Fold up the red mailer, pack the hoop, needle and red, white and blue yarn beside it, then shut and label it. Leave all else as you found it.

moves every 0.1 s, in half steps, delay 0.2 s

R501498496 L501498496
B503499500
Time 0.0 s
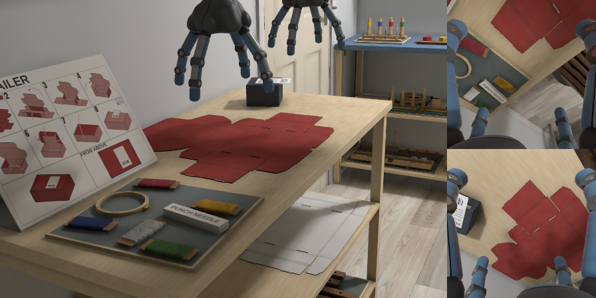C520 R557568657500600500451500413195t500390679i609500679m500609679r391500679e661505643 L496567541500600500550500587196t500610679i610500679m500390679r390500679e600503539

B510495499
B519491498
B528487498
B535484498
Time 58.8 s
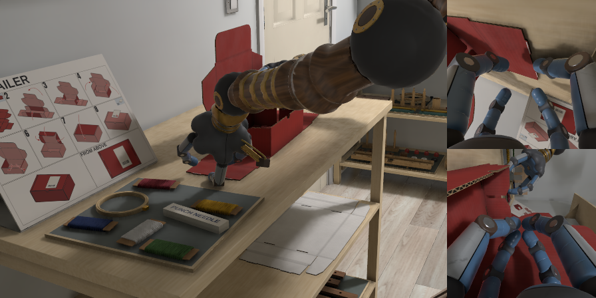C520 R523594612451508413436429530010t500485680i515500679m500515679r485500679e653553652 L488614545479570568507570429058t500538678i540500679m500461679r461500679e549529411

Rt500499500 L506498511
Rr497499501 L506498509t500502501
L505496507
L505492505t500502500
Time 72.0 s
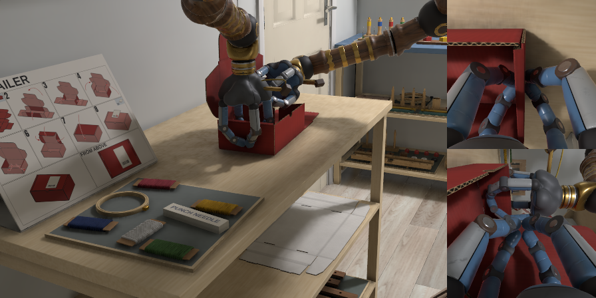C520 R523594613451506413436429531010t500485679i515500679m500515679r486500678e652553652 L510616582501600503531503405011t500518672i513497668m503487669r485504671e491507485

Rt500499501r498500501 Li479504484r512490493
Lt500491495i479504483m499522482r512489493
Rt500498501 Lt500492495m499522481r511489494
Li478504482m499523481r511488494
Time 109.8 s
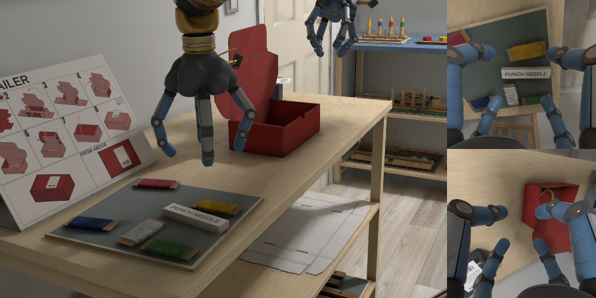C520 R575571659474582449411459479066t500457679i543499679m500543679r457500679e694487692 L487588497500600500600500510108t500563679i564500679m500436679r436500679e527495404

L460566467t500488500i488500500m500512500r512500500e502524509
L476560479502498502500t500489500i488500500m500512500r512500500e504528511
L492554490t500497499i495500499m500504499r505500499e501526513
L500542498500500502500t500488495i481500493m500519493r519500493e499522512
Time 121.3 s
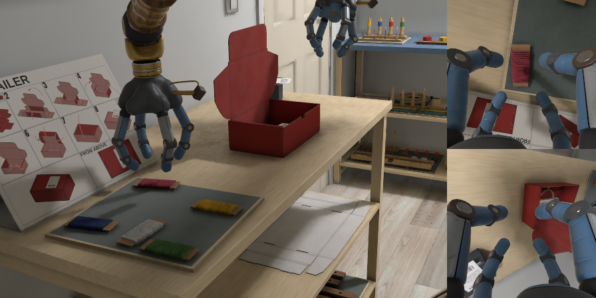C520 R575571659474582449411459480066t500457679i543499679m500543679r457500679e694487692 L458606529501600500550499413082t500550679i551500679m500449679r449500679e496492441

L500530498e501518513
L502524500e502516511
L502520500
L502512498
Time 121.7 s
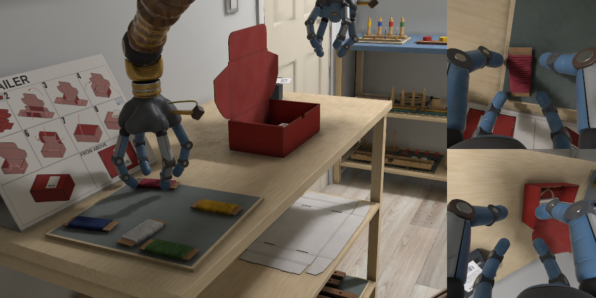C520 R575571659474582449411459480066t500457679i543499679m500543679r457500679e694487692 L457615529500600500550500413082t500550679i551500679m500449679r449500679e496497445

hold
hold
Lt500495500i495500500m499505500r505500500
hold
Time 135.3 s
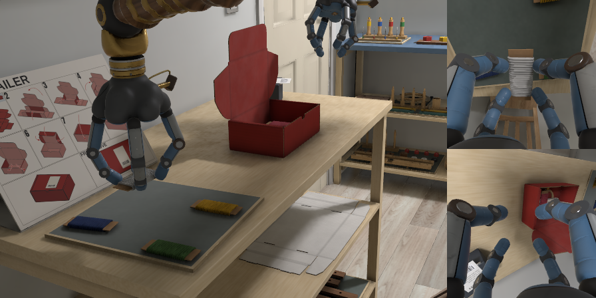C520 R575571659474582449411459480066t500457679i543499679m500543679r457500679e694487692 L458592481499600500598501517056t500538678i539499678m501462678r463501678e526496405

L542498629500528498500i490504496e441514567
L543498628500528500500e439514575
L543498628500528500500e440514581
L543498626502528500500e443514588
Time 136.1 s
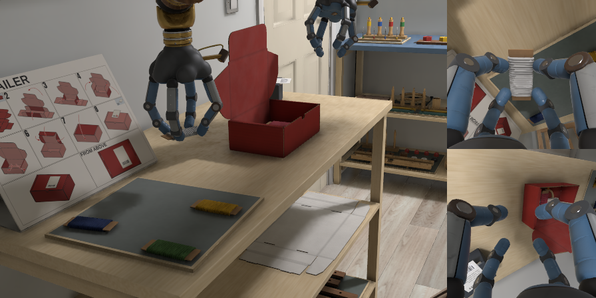C520 R575571659474582449411459479066t500457679i543499679m500543679r457500679e694487692 L476590537500600500597500475056t500538678i539499678m501462678r463501678e502499435

L627498529502568500500
L624498530500566498500
L606498561500558498500e468498583
L582500595500548498500e463502619
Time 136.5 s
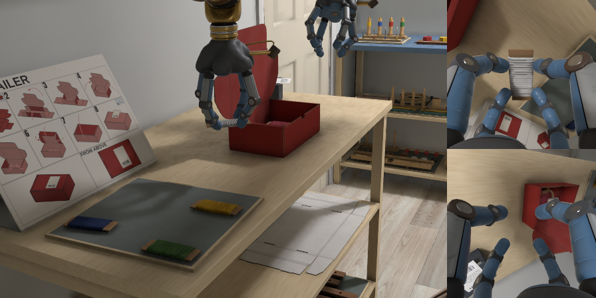C520 R575571659474582449411459479066t500457679i543499679m500543679r457500679e694487692 L501590549499600500574501433056t500538678i539499678m501462678r463501678e497499445

L559500617500540498500e469508637
L548500622500536500500e480510643
L548498622500534500500e490508643
L542498609502530498500i490506496m495508497r509495497e500504627
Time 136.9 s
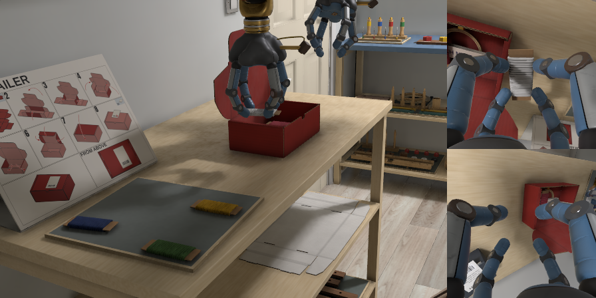C520 R575571659474582449411459480066t500457679i543499679m500543679r457500679e694487692 L517590568500600500549500413056t500538678i539499678m501462678r463501678e490500469

L535498587502524498500
L521496556504516501500
L508498522
hold
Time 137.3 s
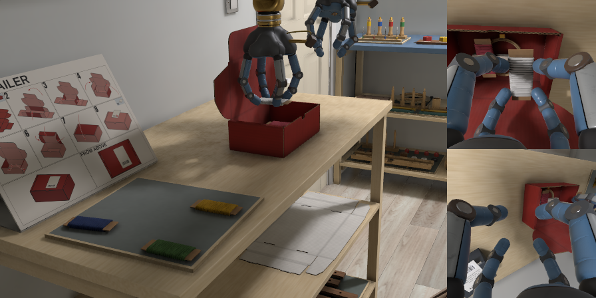C520 R575571659474582449411459480066t500457679i543499679m500543679r457500679e694486692 L527590594500600499526499403056t500538678i539499678m501462678r463501678e489500497

hold
hold
hold
L494526501
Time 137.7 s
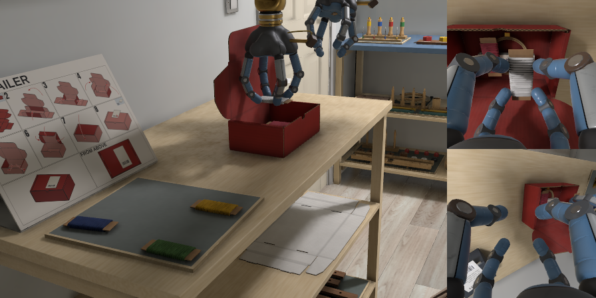C520 R575571659474582449411459479066t500457679i543499679m500543679r457500679e694486692 L527590596500600500524500403057t500538678i539499678m501462678r463501678e489501500

L489554502
L494568501e512526511
L496568499
L498556498
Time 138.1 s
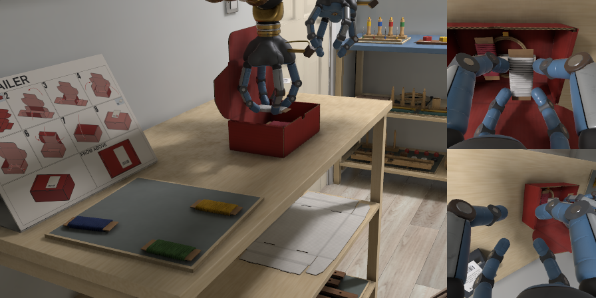C520 R575571659474582449411459480066t500457679i543499679m500543679r457500679e694487692 L526598596500600500524500403057t500538678i539499678m501462678r463501678e491504500

L501542496
L501530496
L501522496
L500510498i490507496m494508497r509494496
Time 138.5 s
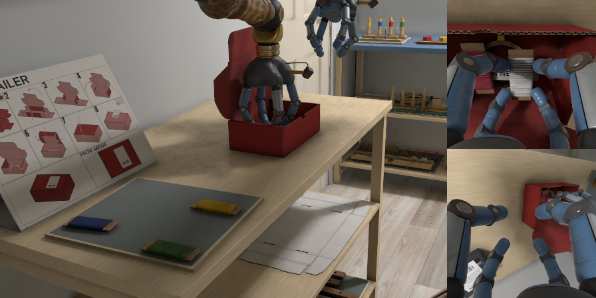C520 R575571659474582449411459480066t500457679i543499679m500543679r457500679e694487692 L525610597500600500524500403057t500538678i539499678m501462678r463501678e493509501

hold
L500498498
hold
Lt500496499i493504497m496506498r507496498
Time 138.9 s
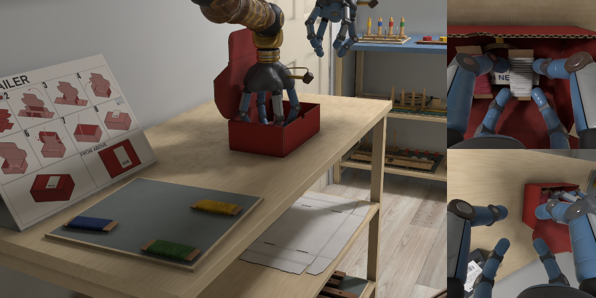C520 R575571659474582449411459480066t500457679i543499679m500543679r457500679e694487692 L525612597500600500524500403057t500538678i539499678m501462678r463501678e494511501

Lt500499499i497502499m498502499r502499499
Lt500501500i501500500m500499500r499500500
Lt500501500i501500500m500499500r499500500
Lt500502500i502501500m500498500r498499500
Lt500502500i502501500m499497500r497499500
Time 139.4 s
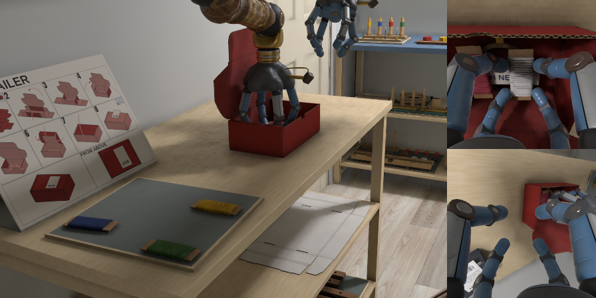C520 R575571659474582449411459480066t500457679i543499679m500543679r457500679e694487692 L525612596500600501524501403058t500539678i540499678m501461678r462502678e494511501

Lt500506500i506501500m499493500r493499500
Lt500509500i509501500m499491500r491499500
Li507501501m500493501r492499501
Lm500496501
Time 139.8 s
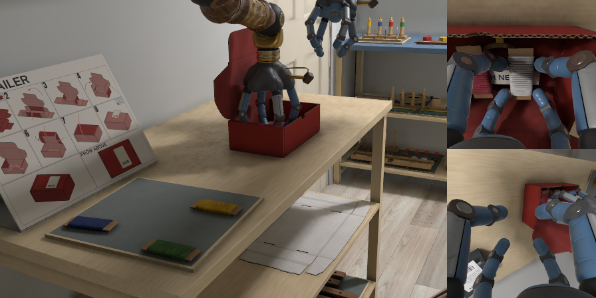C520 R575571659474582449411459480066t500457679i543499679m500543679r457500679e694487692 L525612597500600501524501403065t500542678i543499678m501457678r458501678e494511501

L501492496
L503460495
L506426493e482462500
L506406483498502500500
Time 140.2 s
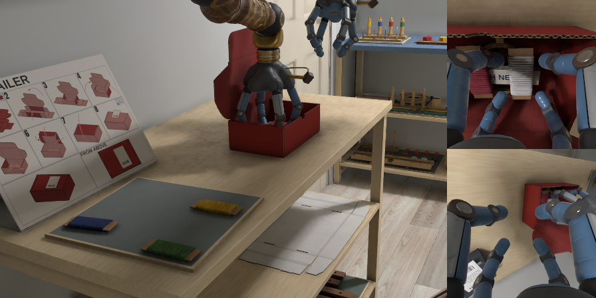C520 R575571659474582449411459480066t500457679i543499679m500543679r457500679e694487692 L525612596500600501524501403079t500549678i550500679m500451679r451500679e494511501

L501402467498506500500
L484428429498516500500e475450435
L465458393498526500500e477448397
L457474374500530498500e487450379
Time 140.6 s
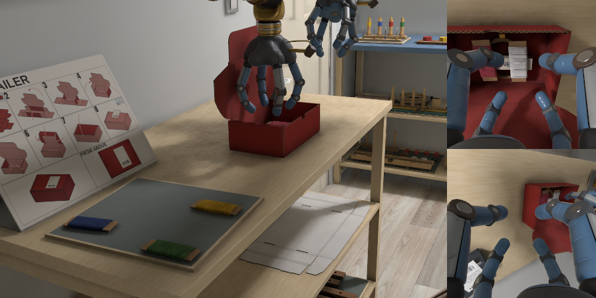C520 R575571659474582449411459480066t500457679i543499679m500543679r457500679e694487692 L526593593499600501522501403079t500549678i550500679m500451679r451500679e489501497

L456480370498530498500e494446374
L451482373498532500500e503442380
L441482383498534500500e509436388
L418486411498544500500
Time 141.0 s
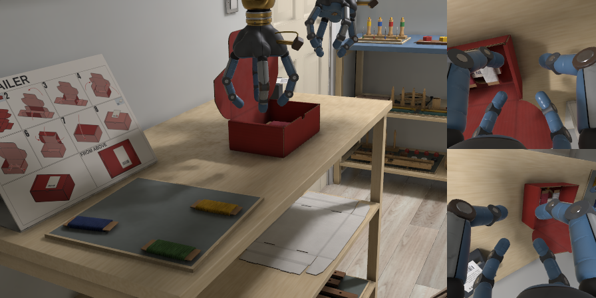C520 R575571659474582449411459480066t500457679i543499679m500543679r457500679e694487692 L517586568500600501501501400079t500549678i550500679m500451679r451500679e486490471

L396492441498554500500
L383496463498556500500
L380498477498556500500
L388498460498548500500e501464488
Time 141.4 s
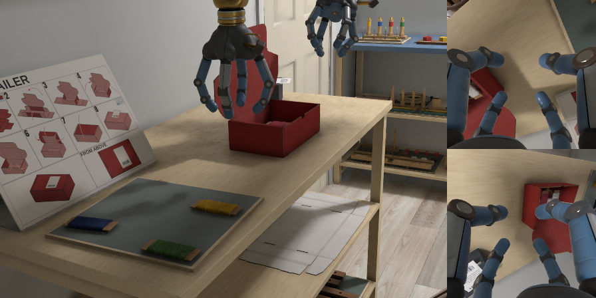C520 R575571659474582449411459480066t500457679i543499679m500543679r457500679e694487692 L502583549500600501472501404079t500550678i550500679m500451679r451500679e488475451

L396498431500534502500e512470462
L410498405502524502500e523478441
L423498390500520502500e528482434
L428498385500518502500e529482439
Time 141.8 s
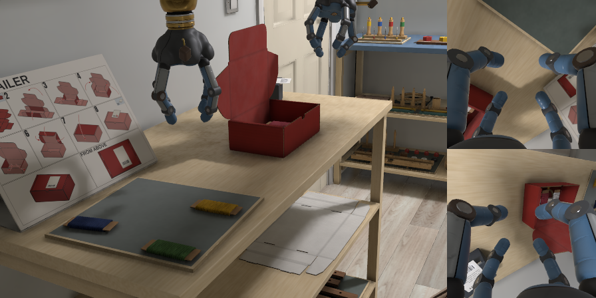C520 R574571659474582449411459480066t500457679i543499679m500543679r457500679e694486692 L473583539501600500436500423079t500550678i550500679m500451679r451500679e489467445

L428498387500518502500e530486443
L427500389500518500500e529494451
L427500389500518500500e525498460
L427498389500520502500e524498464
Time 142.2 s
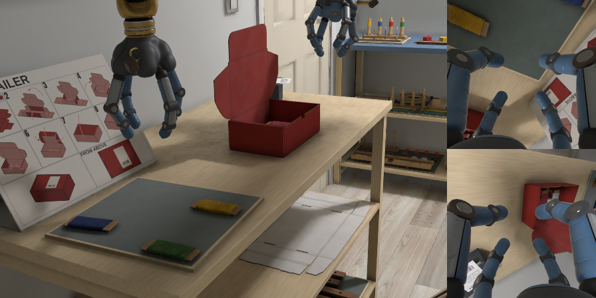C520 R575571659474582449411459480066t500457679i543499679m500543679r457500679e694487692 L456582514500600500425500434079t500550678i550500679m500451679r451500679e496463430

L430498387500520502500e523504468
L429498389500518502500e517510477
L431500391500518502500e514514482
L440500408500516502500e506514493
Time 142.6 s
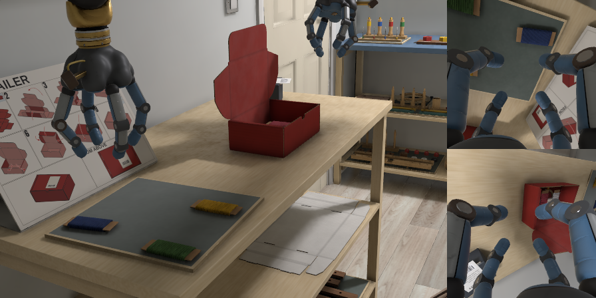C520 R575571659474582449411459480066t500457679i543499679m500543679r457500679e694486692 L440583489501600501416501446079t500550678i550500679m500451679r451500679e502463421

L454496427498512502500
L474498458498506502500
L493498486
hold
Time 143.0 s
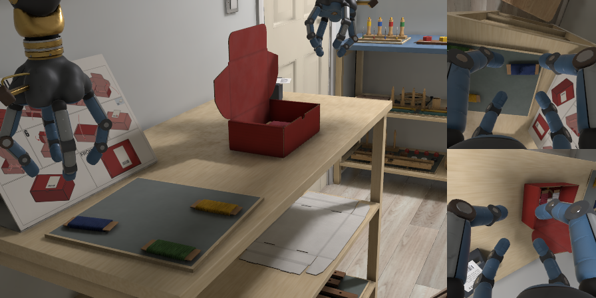C520 R574571659474582449411459479066t500457679i543499679m500543679r457500679e694487692 L426583468501600501410501457079t500550678i550500679m500451679r451500679e505465418

hold
L504498501
hold
hold
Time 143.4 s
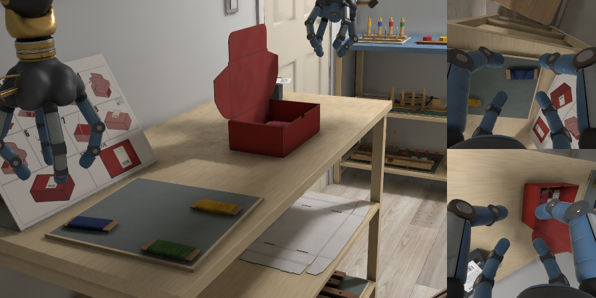C520 R575571659474582449411459479066t500457679i543499679m500543679r457500679e694487692 L425583466500600500410501457079t500550678i550500679m500451679r451500679e505466418

L504498501
hold
hold
L508524520t500501501i501500500m500499500r499500500
L516552540
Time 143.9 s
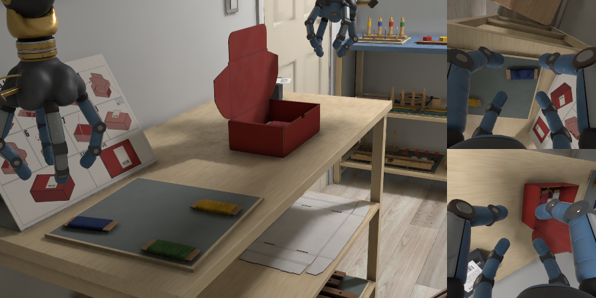C520 R575571659474582449411459479066t500457679i543499679m500543679r457500679e694487692 L425583466500600500410500457079t500550678i550500679m500451679r451500679e505466418

L520568551500498500500e481540533
L521570556e480540537
L521570554500498502500e480546539
L518568543e484546536
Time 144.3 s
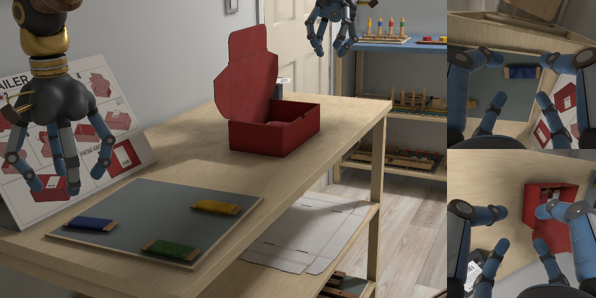C520 R575571659474582449411459479066t500457679i543499679m500543679r457500679e694487692 L427593474501600500410501456081t500551679i550500679m500450679r450500679e503471422

L511560525e490544530
L508554512e495542523
L504542503e496534520
L504530501e497524516
